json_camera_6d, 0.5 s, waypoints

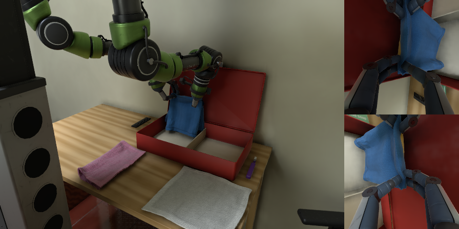R 109 -65 1047, 3 33 94, 37 -88 29, 2, tips 0 -7 142, 12 11 146, -12 12 145. L 12 -90 1099, 62 47 63, -37 88 -29, 0, tips 0 6 141, 12 -9 145, -12 -11 145. Base. Camera 527, 2 -92 -39
{"right": {"position": [0.109, -0.065, 1.047], "rotation": [-0.929, -0.342, 0.144, 0.370, -0.881, 0.295], "gripper": 0.002, "thumb": [0.000, -0.007, 0.142], "index": [0.012, 0.011, 0.146], "middle": [-0.012, 0.012, 0.145]}, "left": {"position": [0.012, -0.090, 1.099], "rotation": [0.696, 0.051, -0.716, -0.367, 0.882, -0.294], "gripper": 0.000, "thumb": [0.000, 0.006, 0.141], "index": [0.012, -0.009, 0.145], "middle": [-0.012, -0.011, 0.145]}, "base": [0.000, 0.000, 0.000]}

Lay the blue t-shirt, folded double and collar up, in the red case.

{"right": {"position": [0.041, 0.026, 0.960], "rotation": [-0.910, -0.381, 0.164, 0.414, -0.813, 0.409], "gripper": 0.000, "thumb": [0.000, 0.009, 0.134], "index": [0.012, -0.004, 0.139], "middle": [-0.012, -0.004, 0.138]}, "left": {"position": [-0.057, 0.002, 1.013], "rotation": [0.716, 0.012, -0.698, -0.412, 0.815, -0.408], "gripper": 0.000, "thumb": [0.000, -0.009, 0.133], "index": [0.012, 0.006, 0.138], "middle": [-0.012, 0.004, 0.138]}, "base": [0.000, 0.000, 0.000]}
